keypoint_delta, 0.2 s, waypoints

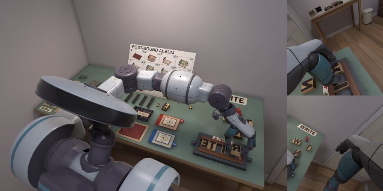R 548 516 467, 0 100 0, 50 0 87, 119, tips 21 -14 152, 30 130 154, 6 130 155. L 363 757 526, -8 98 -18, -91 0 41, 32, tips 22 -32 153, 30 -84 154, 6 -83 155. Camera 817, -4 64 77, 100 6 0

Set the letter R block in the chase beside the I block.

R500500500t500500500 L500507497515501497488501508t502482495i500510497m500508498
